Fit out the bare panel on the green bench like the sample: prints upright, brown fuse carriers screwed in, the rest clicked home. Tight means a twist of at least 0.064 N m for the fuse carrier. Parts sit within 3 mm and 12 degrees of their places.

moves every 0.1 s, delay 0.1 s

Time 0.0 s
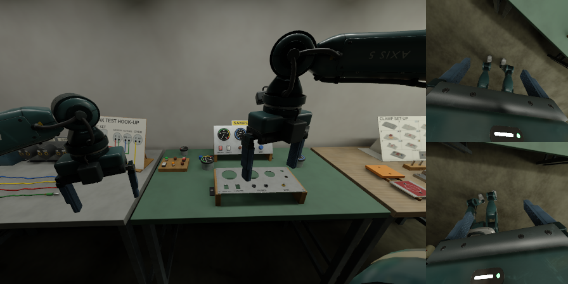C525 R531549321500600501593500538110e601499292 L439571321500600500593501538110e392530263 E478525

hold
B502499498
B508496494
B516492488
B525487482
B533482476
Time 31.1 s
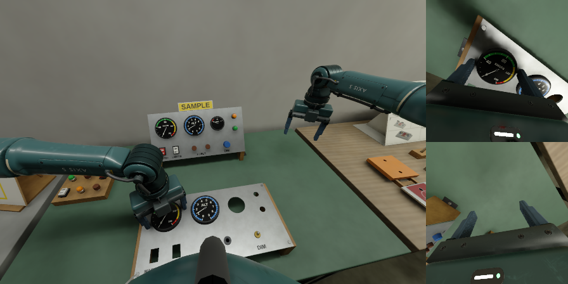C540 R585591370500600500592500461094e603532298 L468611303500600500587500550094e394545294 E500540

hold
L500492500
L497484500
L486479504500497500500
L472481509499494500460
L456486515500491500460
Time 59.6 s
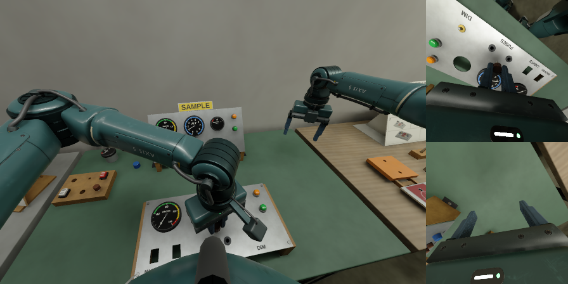C540 R584592370500600500592500461094e602533298 L505598289500600500415500448018e430537311 E500540

L512508495500492499500
L504503499
hold
L500500500
hold
L499503501500500501500
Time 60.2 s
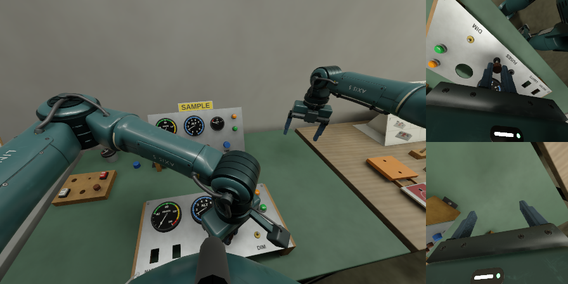C540 R584592370500600500592500461094e603533298 L510601287501600500421501439018e439539312 E500540

L499506502500500502500
L499508501
L500508501
L500508500e501501500
L500508500
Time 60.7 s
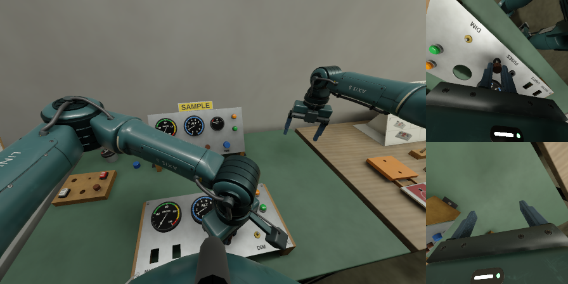C540 R584592370500600500592500461094e603533298 L510604287499600500421499439018e440540312 E500540

L500510500
L500511500499500500500
L500510500499500499500
L500506500
L499503499
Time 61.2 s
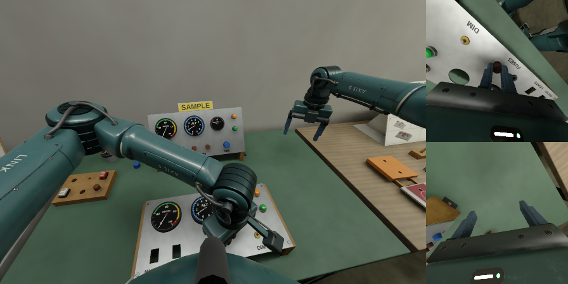C540 R584592370500600500592500461094e603533298 L510609287499600500421499439018e440542312 E500540

hold
hold
L500503499500508500500
L500504499500518500500
L500504499500535499500
L500504499500549499500
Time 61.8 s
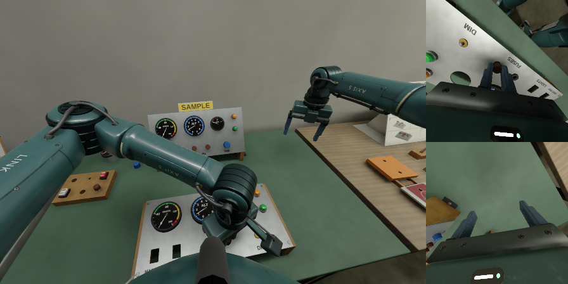C540 R584592370500600500592500461094e603533298 L510609287499600500414499449018e440542312 E500540

L499504499500556499500
L499503499500559499500
L499503499500558499500
L499503499500559499500
L499503499500559499500
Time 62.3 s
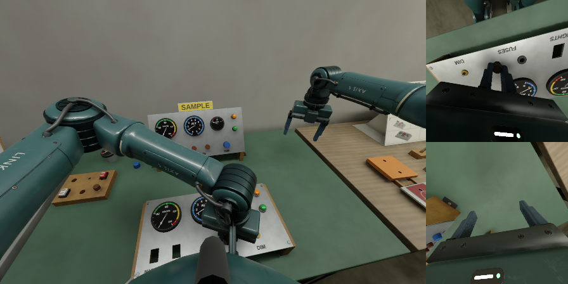C540 R584592370500600500592500461094e602533298 L510609287499600500408500540018e440540312 E500540

L499503499500559499500e500495500
L498503499500559499500
L498503499500559499500
L498503500500558499500
L498503500500559500500
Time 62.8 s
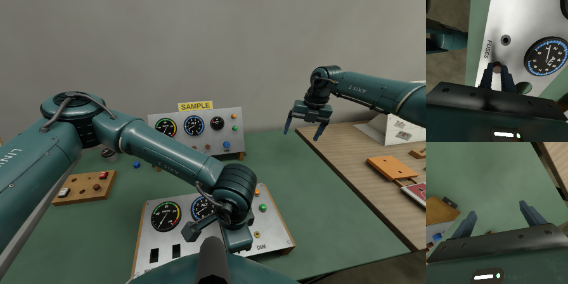C540 R584592370500600500592500461094e602533298 L510609287500600500487500599018e440538312 E500540

L498503500501559500500
L498503500501558500500
L498503501500559499500
L498503501500559499500
L498502501501559499500e502495499
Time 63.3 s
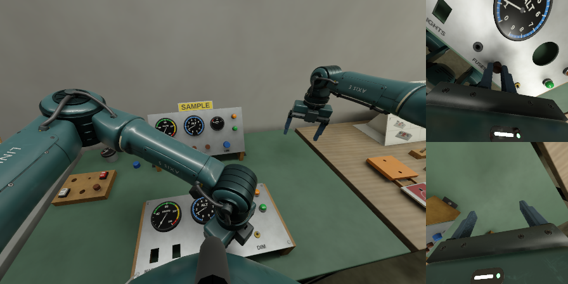C540 R584592370500600500592500461094e602533298 L510609287500600499579501562018e441537312 E500540

L499502501501558500500
L499502501501558499500
L499502501501559499500
L499502501501559499500
L500502501501559499500
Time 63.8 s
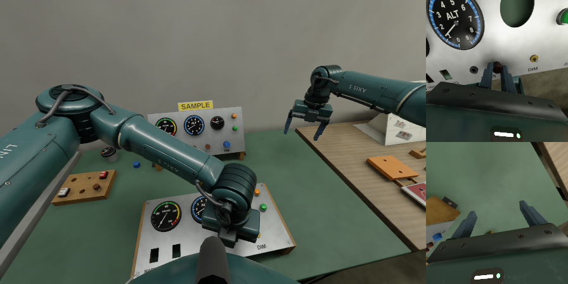C540 R584591370500600500592500461094e603533298 L510609287499600499593500464018e441535312 E500540

L500502501501559499500
L500502501500559499500
L500502501500559499500e500496500
L500502500500554498500
L500502500500535499500
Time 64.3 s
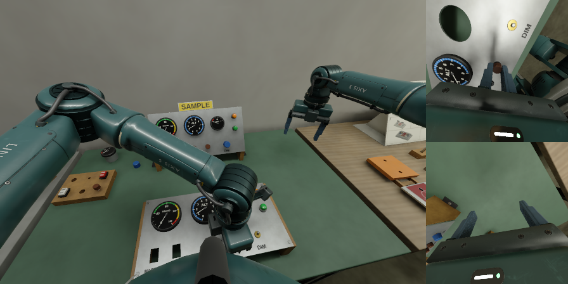C540 R584591370500600500592500461094e603533298 L510609287499600500516500401018e442534312 E500540

L500502500500515499500
hold
hold
L500500500500500500500
hold
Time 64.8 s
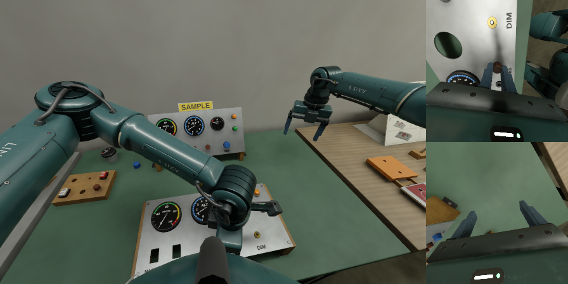C540 R584592370500600500592500461094e603533298 L510610287499600500484500401018e442533312 E500540

hold
hold
L500500500500500500512
hold
hold
hold
